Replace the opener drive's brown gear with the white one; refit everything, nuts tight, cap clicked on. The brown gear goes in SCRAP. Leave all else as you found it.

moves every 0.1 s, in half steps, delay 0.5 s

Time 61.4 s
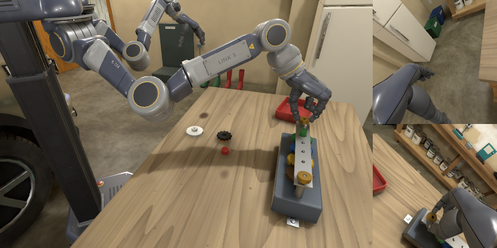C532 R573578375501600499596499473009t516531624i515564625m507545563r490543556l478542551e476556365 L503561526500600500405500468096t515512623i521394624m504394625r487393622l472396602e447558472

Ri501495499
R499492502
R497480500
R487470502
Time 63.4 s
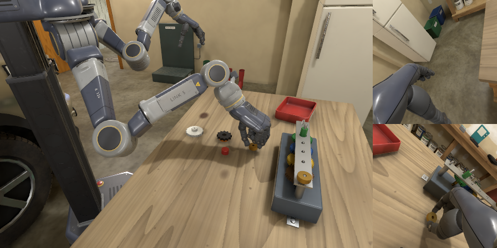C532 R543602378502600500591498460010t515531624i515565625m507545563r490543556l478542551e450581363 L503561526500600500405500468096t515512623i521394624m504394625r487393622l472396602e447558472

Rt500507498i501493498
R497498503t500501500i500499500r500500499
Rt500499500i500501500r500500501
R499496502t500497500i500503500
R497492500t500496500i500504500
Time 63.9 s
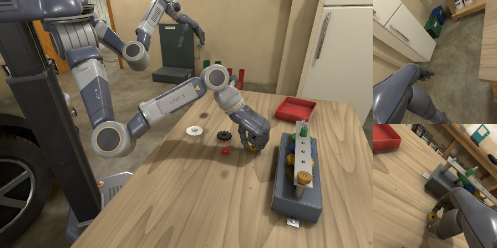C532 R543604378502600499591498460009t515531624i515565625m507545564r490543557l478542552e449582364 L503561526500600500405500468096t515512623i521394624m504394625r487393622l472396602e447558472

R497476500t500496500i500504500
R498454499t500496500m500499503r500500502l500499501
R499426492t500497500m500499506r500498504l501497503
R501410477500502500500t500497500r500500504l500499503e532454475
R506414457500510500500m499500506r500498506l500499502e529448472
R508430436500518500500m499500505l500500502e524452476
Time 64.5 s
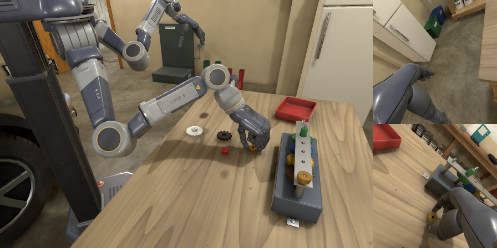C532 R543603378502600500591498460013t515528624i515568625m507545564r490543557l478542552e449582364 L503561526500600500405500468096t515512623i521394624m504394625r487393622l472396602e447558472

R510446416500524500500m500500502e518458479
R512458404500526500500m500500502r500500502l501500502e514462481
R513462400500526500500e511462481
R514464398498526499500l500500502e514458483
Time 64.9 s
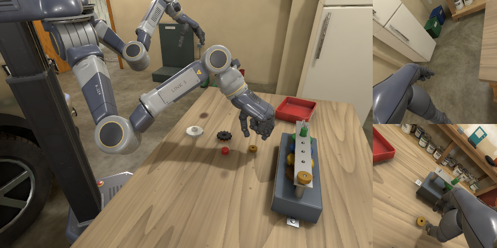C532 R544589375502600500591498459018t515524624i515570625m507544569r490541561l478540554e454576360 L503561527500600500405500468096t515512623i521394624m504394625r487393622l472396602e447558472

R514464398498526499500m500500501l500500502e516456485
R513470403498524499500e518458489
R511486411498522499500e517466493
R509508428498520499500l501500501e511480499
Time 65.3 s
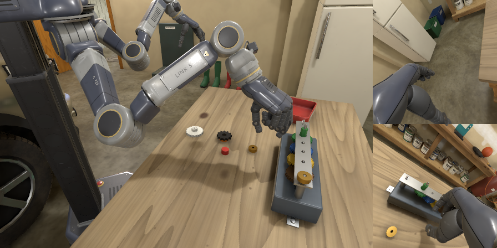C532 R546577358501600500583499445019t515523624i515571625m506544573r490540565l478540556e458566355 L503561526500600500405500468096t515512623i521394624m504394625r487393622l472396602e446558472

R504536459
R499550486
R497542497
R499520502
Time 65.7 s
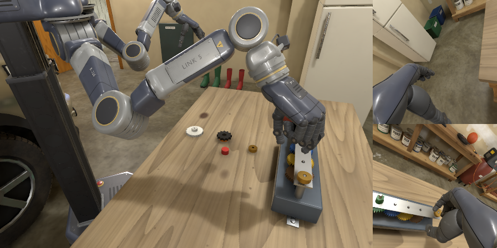C532 R550570336501600499571499430019t515523624i515571625m506543574r490540566l478540559e461557352 L503561526500600500405500468096t515512623i521394624m504394625r487393622l472396602e447558472

R497506503
R497500503
hold
Rt500504500i499496500
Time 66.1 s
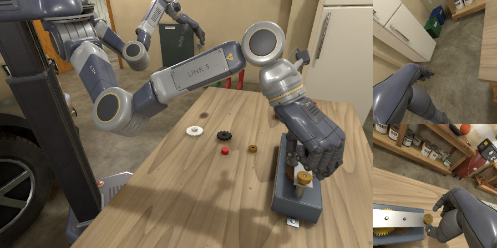C532 R552577325501600499565499424019t515523624i515571625m506543574r490540566l479540559e461557352 L503561526500600500405500468096t515512623i521394624m504394625r487393622l472396602e446558472

hold
Ri500496500
Rt500503500i500496500
Rt500503500i500496500
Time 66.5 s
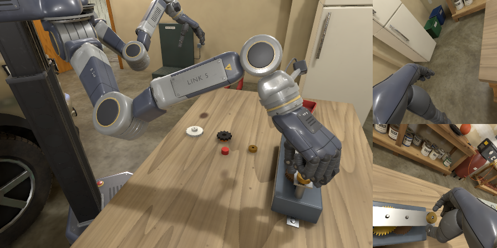C532 R552580325502600499565498424019t515523624i515571625m506543574r490540566l479540559e461559353 L503561527500600500405500468096t515512623i521394624m504394625r487393622l472396602e446558472

Ri500496500
Rt500503500i500496500
Rt500501500i500498500
Rt501509498i502490497m500500498r500500498l500500499
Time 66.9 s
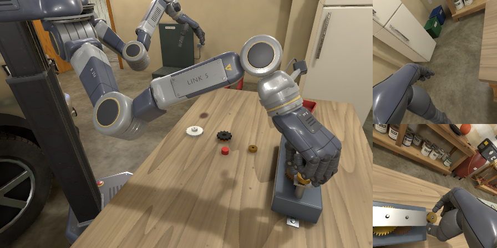C532 R552580325502600499565498424014t515527624i515567625m506543574r490540566l479540559e461559353 L503561526500600500405500468096t515512623i521394624m504394625r487393622l472396602e446558472

Rt502517495i503482494m500500497r500500497l500500497
Rt502521493i504479492m500500497
Rm500500497r500500497
Rt502522493i503479492m500500497r500500497l501501498
Rm500500497l501501498
Rm500500497r500500497l501501498
R496496502500494500500m500500497l500500498
R496496502500470500500m500500497r500501497l500500498
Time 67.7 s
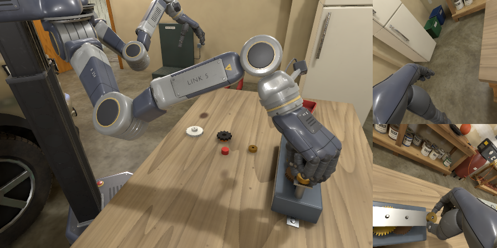C532 R552580325502600499565498424008t515530624i516562625m506543571r490540563l479540557e461559353 L503561526500600500405500468096t515512623i521394624m504394625r487393622l472396602e446558472

R496498502500448500500
R496498502500440500500m500500497r500501498l500500498
R496498502500440500500e485494487
R497496500500440500500
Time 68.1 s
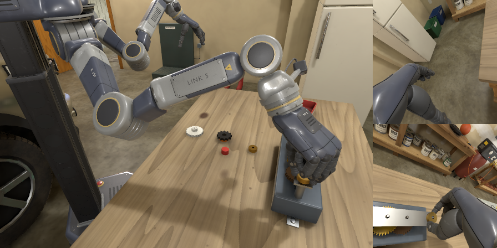C532 R552580325502600499565498424008t515530624i515562625m506544568r490540560l479541554e461559353 L503561526500600500405500468096t515512623i521394624m504394625r487393622l472396602e446558472

R497498500500438500500m500501499r499501499l500501499
R496498502500438500500
R496496502498446499500t501514496i502485495r500501499
R497496503498470499500t500503499i500496499m500499500r501500500l500499500
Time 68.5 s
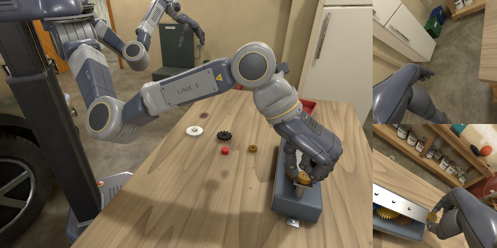C532 R552580325502600499588498453008t516531624i515563625m507544564r490541558l479541552e457560351 L503561526500600500405500468096t515512623i521394624m504394625r487393622l472396602e446558472

R497498503500490500500t500499500i500501500r501499501
Rt500498500i500502500r500499501
Rt500497500i500503500
Rt500496500i500503500
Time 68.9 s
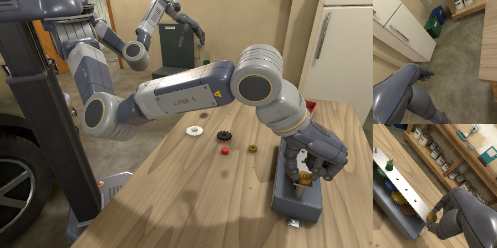C532 R552580325502600500600498496008t516531624i515563625m507545563r490542557l478541551e457557349 L503561526500600500405500468096t515512623i521394624m504394625r487393622l472396602e447558472

R497498500i500503500
Rm500500505r500500503l501499503
Rm500500507r500499504
Rt499499500i500501500m500501508l501499506
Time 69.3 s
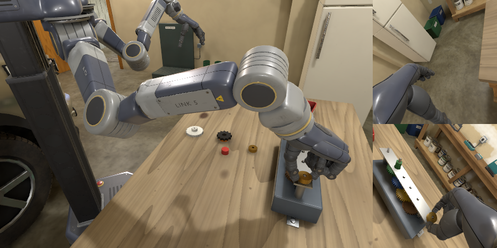C532 R552580325502600500600498505011t516528624i515565625m507544563r491541557l478540551e458555349 L503561526500600500405500468096t515512623i521394624m504394625r487393622l472396602e447558472

R496496502t499494500i500506500m500500503
R489498501t500492500i500507500m500500502r500500502
R482498500m500500502r500500502l500500502
R477498502m499500504r500500502l500500502
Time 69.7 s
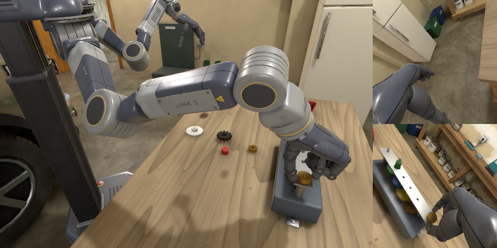C532 R552580325502600500600498505016t516525624i515568625m507543565r490541559l478540553e458555349 L503561526500600500405500468096t515512623i521394624m504394625r487393622l472396602e446558472

R476498506t500499500r500500502
R475498523500504500500m500500502r500500502
R473498535500506500500r500500502
R471498525500506500500i501493499e476520497
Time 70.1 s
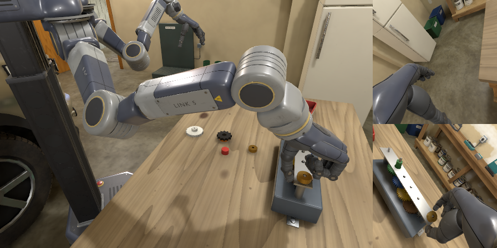C532 R550580325502600500600498505025t515519624i515574625m507543571r490540562l479539558e457556349 L503561526500600500405500468096t515512623i521394624m504394625r487393622l472396602e446558472

R473498503500506500500i501493499
R480498480500506500500i500499500
R488498465502506501500
R495498454500506500500
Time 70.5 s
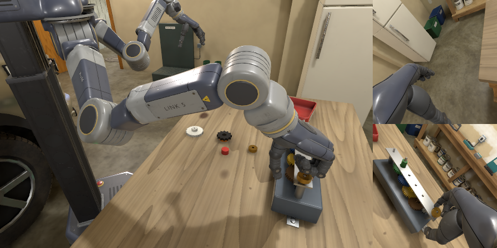C532 R546580328502600500600498503031t515517624i514582626m506543574r490540565l479539559e454559348 L504561526500600500405500468096t515512623i521394624m504394625r487393622l472396602e447558472

R505500451498508499500i498506501
R516502472500508500500i497509501
R521500500500506500500
R517496526499506502500i499501500
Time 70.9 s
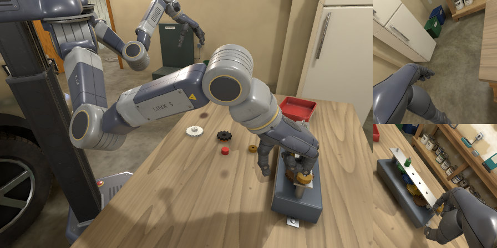C532 R542579328502600500600498500027t515517624i518574625m506543574r490540566l479539559e449563348 L503561527500600500405500468096t515512623i521394624m504394625r487393622l472396602e447558472

R510494543497506500500i501499500
R501496551498506499500
R492496552501504498500i503493499
R480496533502504501500i503488499
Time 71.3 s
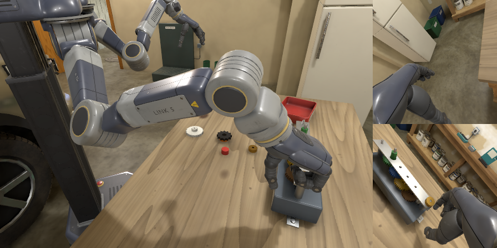C532 R544580320502600501600498494028t515517624i515577626m506543574r490540566l479539559e451559347 L503561526500600500405500469096t515512623i521394624m504394625r487393622l472396602e446558472

R473498506500506500500i501491499e483508496
R477498480500506500500i500499500
R483500464500506500500
R493498457500506500500i499503501
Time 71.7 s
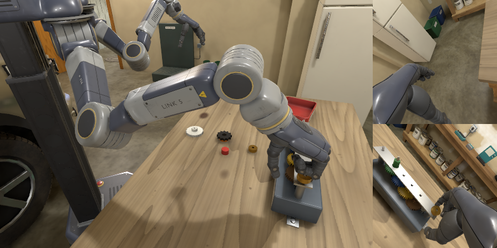C532 R546580328502600499599498490032t515517624i514584626m507543574r490540566l479539559e452561348 L504561526500600500405500468096t515512623i521394624m504394625r487393622l472396602e447558472

R501500456500508500500i498507501
R514502475500506500500i497510501
R520500499500506500500
R519496521500506500500i500501500
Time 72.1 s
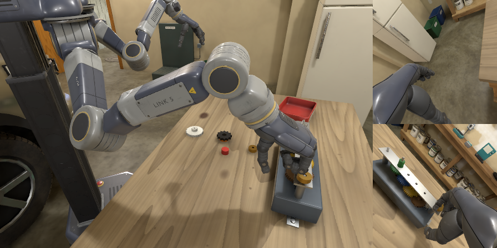C532 R542579329502600500599498486025t515517624i517572625m507543574r490540566l479539559e449564348 L503561527500600500405500468096t515512623i521394624m504394625r487393622l472396602e447558472

R514494533498506499500i501498500
R507496525
Ri503494500
Ri503492500
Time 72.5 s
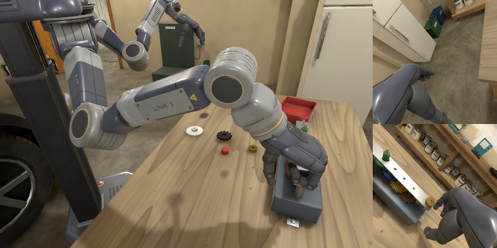C532 R543580322501600500598499481028t515517624i515577625m507543574r490540566l479539559e450561347 L503561526500600500405500468096t515512623i521394624m504394625r487393622l472396602e446558472

R495496509i503491500
Ri503489499
Ri502488499
Ri502486499
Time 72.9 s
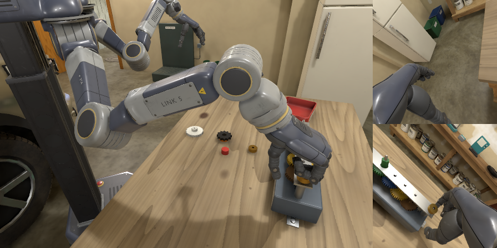C532 R546580325502600499597498477031t515517624i513582625m507543574r490540566l479539559e452562348 L503561526500600500405500469096t515512623i521394624m504394625r487393622l472396602e447558472

Ri502485499
R495496509i502484499
R493496526502500501500i502483498
R490496542502502501500i502482498
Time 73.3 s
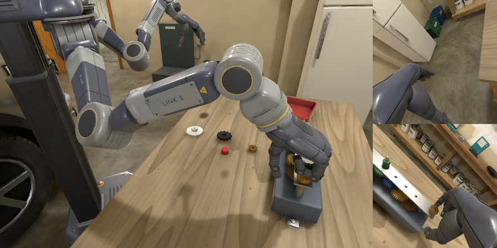C532 R547580326502600499597498478031t515517624i515583626m507543574r490540566l479539559e452562349 L503561526500600500405500468096t515512623i521394624m504394625r487393622l472396602e447558472

R483498535500502500500
R474498512500504500500i501487498e484508497
R474498488500504500500i499505501
R478500470500504500500i499511501
R486500461
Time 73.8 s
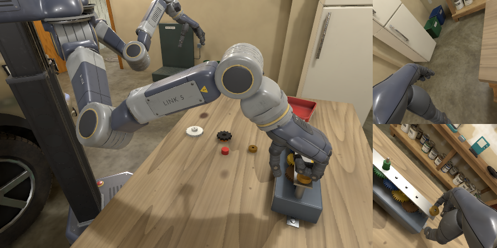C532 R547579327502600499597498477031t515517624i515582626m507543574r490540566l479539559e452562349 L504561526500600500405500468096t515512623i521394624m504394625r487393622l472396602e447558472

R494498461500504500500i499508501
R508500470i498510501
R518500489500504500500i498509501
R522496514500504500500i499502500
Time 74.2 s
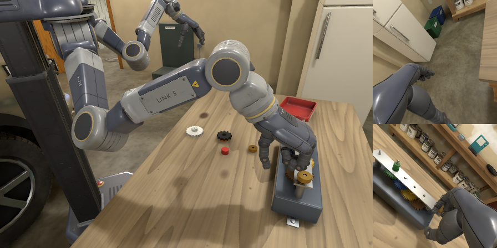C532 R543579331502600499597498475022t515517624i517565624m507543574r490540566l479539559e449564349 L503561527500600500405500468096t515512623i521394624m504394625r487393622l472396602e446558472

R519496533500504500500i500499500
R513496546500504500500
R504498554500502500500i503495500
R490498542500502500500i503490500
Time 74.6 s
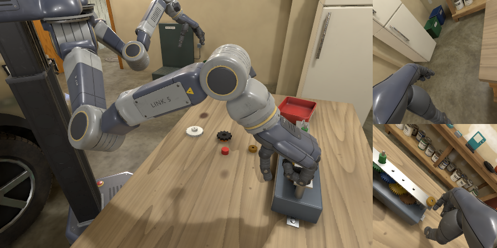C532 R542580323502600500596498472027t515518624i515575625m507543574r490540566l479539559e449563348 L503561527500600500405500468096t515512623i521394624m504394625r487393622l472396602e446558472

R477496520500504500500i502489500
R473498492500504500500i500497500e482504493
R475500471500504500500i500501500
R482498460i499502500
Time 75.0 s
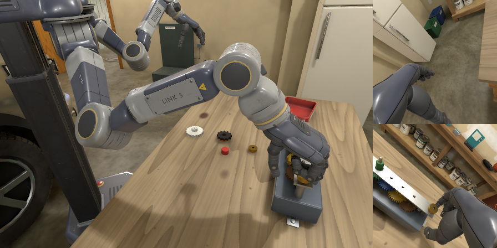C532 R547579327502600500595498468032t515517624i513585625m507543574r490540566l479539559e452562349 L504561526500600500405500469096t515512623i521394624m504394625r487393622l472396602e447558472

R490498454500504500500i498506500
R503500463500506500500i497510501
R516502485500506500500i498510501
R524498513500504500500i500502500
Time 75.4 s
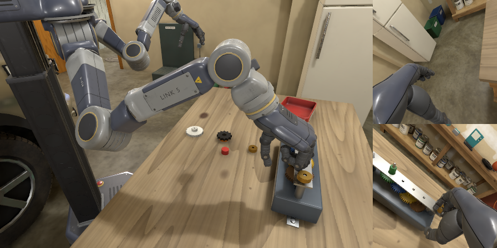C532 R544579332502600499594498466027t515517624i516574625m507543574r490540566l479539559e450565350 L503561527500600500405500468096t515512623i521394624m504394625r487393622l472396602e447558472

R524494534500504500500i501498500
R514496544498504499500i501497500
R508496552500502500500
R493496542500502500500i503489500
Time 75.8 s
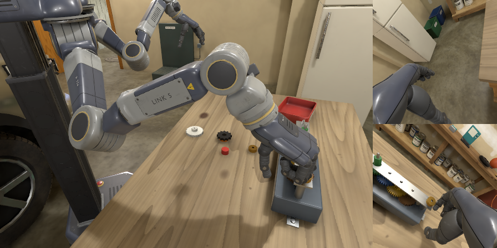C532 R542579324502600500593498464027t515517624i515576625m507543574r490540566l479539559e449563348 L503561526500600500405500468096t515512623i521394624m504394625r487393622l472396602e447558472

R480496520500504500500i502488499
R473498492i500497500
R471500472500504500500i500501500e479500490
R477500462500504500500i499503500
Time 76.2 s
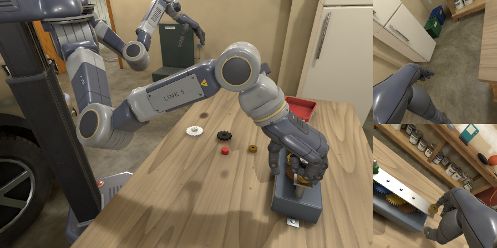C532 R547580327502600499592498460032t515517624i513585625m507543574r490540566l479539559e452563350 L504561526500600500405500469096t515512623i521394624m504394625r487393622l472396602e447558472

R484500454500506500500i498506500
R502500464i497510501
R516500485500504500500i498509501
R524498513500504500500i500501500
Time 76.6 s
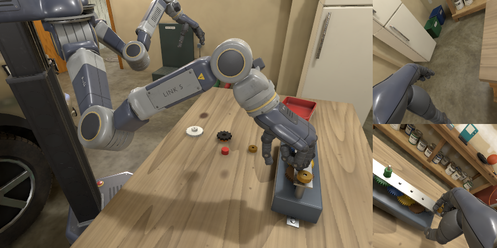C532 R544579332502600499591498458026t515517624i516573625m507543574r490540566l479539559e451565350 L503561527500600500405500468096t515512623i521394624m504394625r487393622l472396602e447558472

R525496532500504500500
R520496541500504500500i501498500
R515496550500502500500i503495500
R497496543500502500500i503489500
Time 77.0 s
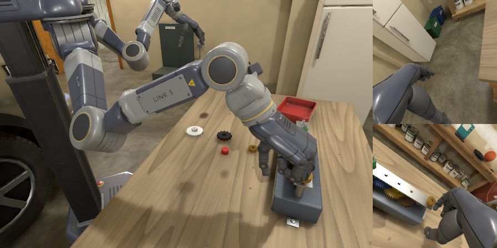C532 R542579324502600500590498456027t515517624i515576625m507543574r490540566l479539559e449564349 L503561526500600500405500468096t515512623i521394624m504394625r487393622l472396602e446558472

R480496523500502500500i502488500
R470498495500504500500i500497500
R469500475500504500500i500501500
R476500463500504500500i499503500e482498490
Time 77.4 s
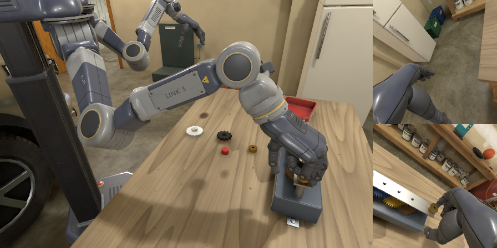C532 R547579328502600500588498452032t515517624i513585625m507543574r490540566l479539559e453563350 L503561526500600500405500469096t515512623i521394624m504394625r487393622l472396602e447558472

R483500456500506500500e488492490
R497500463i497510501e501488493
R514500483500504500500i498510501
R525498508500504500500i500502500
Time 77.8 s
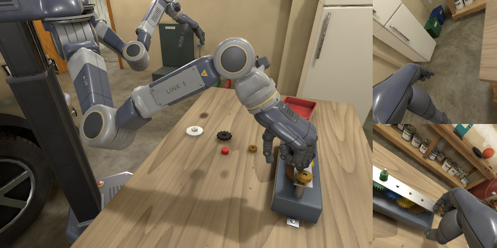C532 R545579333501600499587498451026t515517624i516573625m507543574r490540566l479539559e452565351 L503561527500600500405500468096t515512623i521394624m504394625r487393622l472396602e447558472

R526496525498504499500i501499500
R516496522i501497500
hold
Ri503492500
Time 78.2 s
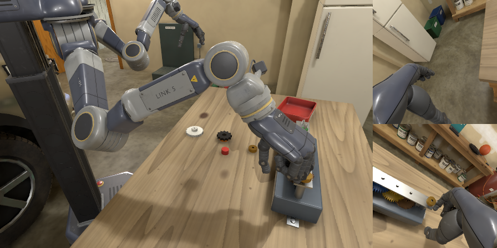C532 R542579325502600500585498448027t515517624i515575625m507543574r490540566l479539559e449564349 L503561526500600500405500468096t515512623i521394624m504394625r487393622l472396602e446558472

R499496510i503491499
Ri503490499
Ri503489499
Ri503487499
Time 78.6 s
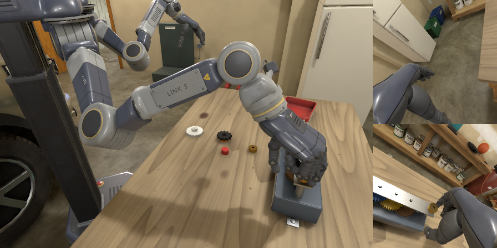C532 R547580327502600499584498445031t515517624i513582625m507543574r490540566l479539559e453563350 L503561526500600500405500469096t515512623i521394624m504394625r487393622l472396602e447558472

Ri502486499
Ri502485499
Ri502484499
Ri502483498
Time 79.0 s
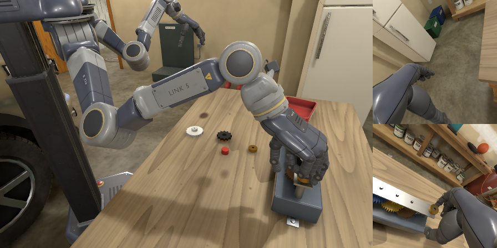C532 R547580327502600499584498445031t515517624i514582625m507543574r490540566l479539559e454563350 L503561526500600500405500468096t515512623i521394624m504394625r487393622l472396602e447558472

Ri502483498
Ri502482498
Ri502481498
R497496516i502480497
R501496533
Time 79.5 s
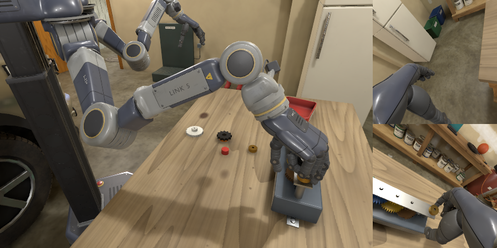C532 R547580327502600499584498445030t515517624i515581626m507543574r490540566l479539559e454563350 L503561526500600500405500468096t515512623i521394624m504394625r487393622l472396602e447558472

R502496544502498501500i503479497
R490496539i503477497
R474494515
R468498488i499509502
R468502470i498515502
R476500463i498515502
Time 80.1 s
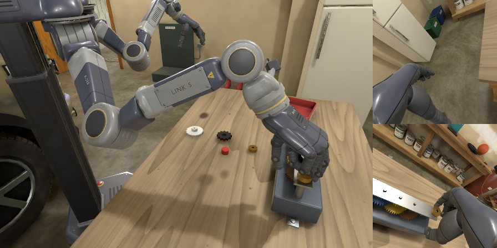C532 R549579331502600499584498446029t515517624i515579625m507543574r490540566l479539559e454563351 L504561526500600500405500468096t515512623i521394624m504394625r487393622l472396602e447558472

R488498465i499510501
R502498473i498511501
R518500489i499509501e511484496
R526498512i500502500
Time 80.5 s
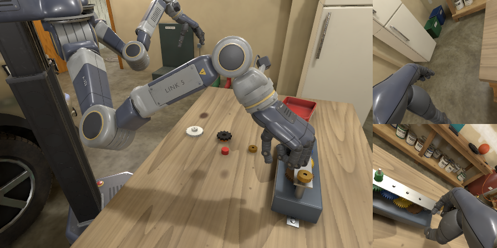C532 R544579332502600499584498446022t515517624i517565624m507543574r490540566l479539559e452565351 L503561527500600500405500468096t515512623i521394624m504394625r487393622l472396602e447558472

R526496531
R521496542i501497500
R513496549
R496496539i503489500
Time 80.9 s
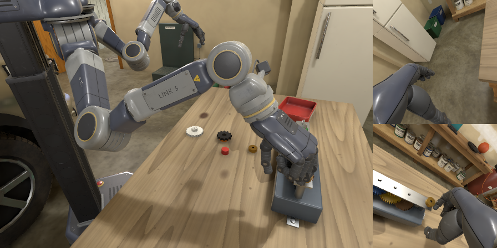C532 R543579325502600500584498446028t515517624i515577625m507543574r490540566l479539559e450565350 L503561526500600500405500468096t515512623i521394624m504394625r487393622l472396602e447558472

R477496514i502490499
R467498490i500498500
R467500471i499501500
R474500459
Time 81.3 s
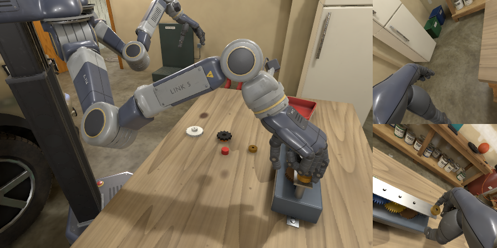C532 R548579330502600499584498445032t515517624i514585625m507543574r490540566l479539559e454563350 L504561526500600500405500469096t515512623i521394624m504394625r487393622l472396602e447558472

R483500456i498506500
R502502467i498510501
R518500489i499508501
R527496515i500501500e520484501
